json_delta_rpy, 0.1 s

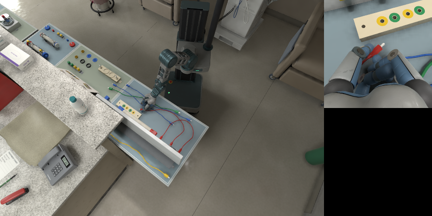R 551 -323 790, 46 -51 -72, -87 -12 -47, 3, tips 0 -27 166, -17 0 124, 0 -5 144, 23 0 95. Base. Camera 1176 -29 2247, -40 -9 -91, -15 99 -3

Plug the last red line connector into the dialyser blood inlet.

{"arm": {"position": {"x": 0.1, "y": 0.1, "z": 2.8}, "grip": 0.00}}
